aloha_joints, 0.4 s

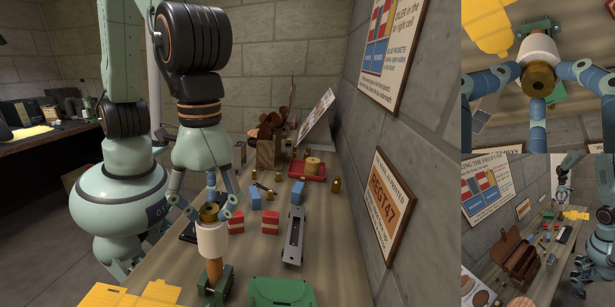R joints 32 7 113 6 52 -83, 340 -210 205, 0 0 -100, 67 74 0, 39, tips 0 -27 147, 24 14 147, -24 13 147. Torso joints 246. Base. Camera 482 -467 430, -33 86 -40, 94 35 -3
[0.556, 0.123, 1.978, 0.112, 0.910, -1.456, 0.28, 0.000, -0.027, 0.147, 0.024, 0.014, 0.147, -0.024, 0.013, 0.147, 0.246, 0.000, 0.000, 0.000]

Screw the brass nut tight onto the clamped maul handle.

[0.552, 0.119, 1.982, 0.104, 0.902, -2.344, 0.20, 0.000, -0.022, 0.147, 0.019, 0.011, 0.147, -0.019, 0.010, 0.147, 0.246, 0.000, 0.000, 0.000]
